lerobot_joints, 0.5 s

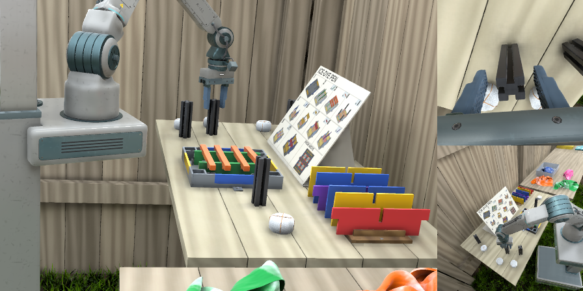R joints -45 43 -34 103 32 45 77, 542 175 103, -1 0 -100, -99 -12 1, 54. Torso joints 545. Base. Camera -481 -1554 544, 50 82 -28, 86 -50 8
{"j1.pos": -44.7, "j2.pos": 42.7, "j3.pos": -33.8, "j4.pos": 102.7, "j5.pos": 32.3, "j6.pos": 45.1, "j7.pos": 77.3, "grip.pos": 49, "t1.pos": 544.7, "forward.pos": 0.0, "left.pos": 0.0, "turn_left.pos": 0.0}

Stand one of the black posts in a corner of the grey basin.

{"j1.pos": -44.8, "j2.pos": 42.8, "j3.pos": -33.9, "j4.pos": 102.7, "j5.pos": 32.4, "j6.pos": 45.0, "j7.pos": 77.6, "grip.pos": 13, "t1.pos": 544.7, "forward.pos": 0.0, "left.pos": 0.0, "turn_left.pos": 0.0}
